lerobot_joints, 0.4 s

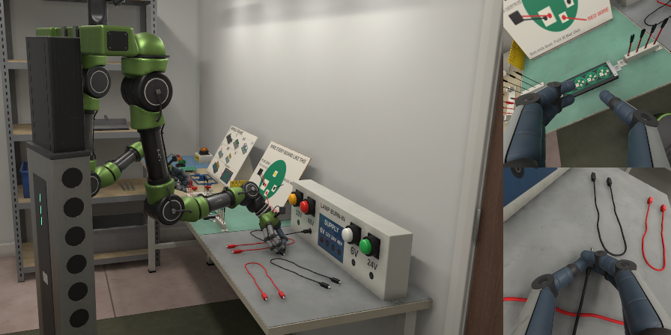R joints -1 3 92 -36 -65 159, 512 -375 18, -16 -75 -64, -94 -7 32, 0, tips 0 -6 143, 12 0 143, -12 14 146. L joints 17 -13 127 49 -111 27, 461 179 130, 69 -32 -65, -63 -70 -32, 35, tips 0 27 146, 12 -26 146, -12 -26 146. Torso joints 606. Base. Camera -643 -1603 692, 62 75 -22, 78 -63 3
{"right_j1.pos": -1.1, "right_j2.pos": 2.9, "right_j3.pos": 91.6, "right_j4.pos": -36.3, "right_j5.pos": -65.3, "right_j6.pos": 158.7, "right_grip.pos": 0, "right_thumb_x.pos": 0.0, "right_thumb_y.pos": -6.2, "right_thumb_z.pos": 143.3, "right_index_x.pos": 11.5, "right_index_y.pos": -0.4, "right_index_z.pos": 142.7, "right_middle_x.pos": -11.5, "right_middle_y.pos": 13.7, "right_middle_z.pos": 146.5, "left_j1.pos": 16.6, "left_j2.pos": -13.0, "left_j3.pos": 126.7, "left_j4.pos": 49.2, "left_j5.pos": -110.9, "left_j6.pos": 26.6, "left_grip.pos": 28, "left_thumb_x.pos": 0.0, "left_thumb_y.pos": 27.0, "left_thumb_z.pos": 145.5, "left_index_x.pos": 11.5, "left_index_y.pos": -25.6, "left_index_z.pos": 146.0, "left_middle_x.pos": -11.5, "left_middle_y.pos": -25.6, "left_middle_z.pos": 146.0, "t1.pos": 606.3, "forward.pos": 0.0, "left.pos": 0.0, "turn_left.pos": 0.0}

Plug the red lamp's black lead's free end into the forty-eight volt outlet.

{"right_j1.pos": 5.1, "right_j2.pos": 1.2, "right_j3.pos": 99.9, "right_j4.pos": -22.0, "right_j5.pos": -66.2, "right_j6.pos": 136.8, "right_grip.pos": 0, "right_thumb_x.pos": 0.0, "right_thumb_y.pos": -2.2, "right_thumb_z.pos": 142.3, "right_index_x.pos": 11.5, "right_index_y.pos": 0.8, "right_index_z.pos": 143.8, "right_middle_x.pos": -11.5, "right_middle_y.pos": 1.8, "right_middle_z.pos": 142.6, "left_j1.pos": 16.6, "left_j2.pos": -13.0, "left_j3.pos": 126.7, "left_j4.pos": 49.2, "left_j5.pos": -110.9, "left_j6.pos": 26.6, "left_grip.pos": 28, "left_thumb_x.pos": 0.0, "left_thumb_y.pos": 26.6, "left_thumb_z.pos": 145.1, "left_index_x.pos": 11.5, "left_index_y.pos": -26.0, "left_index_z.pos": 146.1, "left_middle_x.pos": -11.5, "left_middle_y.pos": -26.0, "left_middle_z.pos": 146.1, "t1.pos": 606.3, "forward.pos": 0.1, "left.pos": 0.0, "turn_left.pos": 0.0}
